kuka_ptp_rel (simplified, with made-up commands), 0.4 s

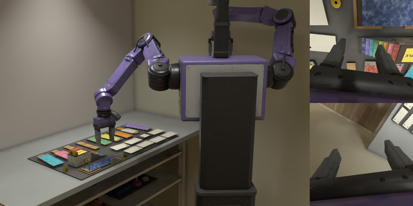R joints 143 19 60 82 102 113 -167, 484 -76 462, 0 0 -100, 0 100 0, 94. L joints 116 5 -54 128 104 -53 -70, 225 507 87, 0 0 -100, -64 76 0, 64. Torso joints 825. Base. Camera -1448 280 678, 97 -1 -24, -1 -100 -1

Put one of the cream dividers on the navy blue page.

L: PTP_REL {A1 -3.01, A2 -8.41, A3 5.07, A4 -2.82, A5 2.08, A6 0.00, A7 -23.34}
